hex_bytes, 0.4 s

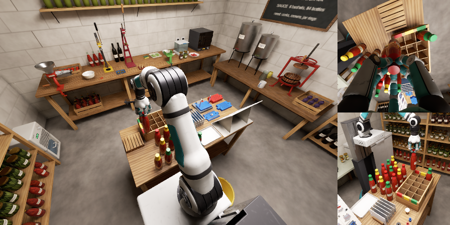R -180 647 622, 0 100 -1, 70 0 71, 21, tips 0 -18 146, 17 -5 146, 11 15 146, -11 15 146, -17 -5 146. Base. Camera 1010, 0 72 70, 100 0 0

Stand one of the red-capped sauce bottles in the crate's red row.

9248D0828800800800F6E800800800800800800800800800800800800800800800800800800
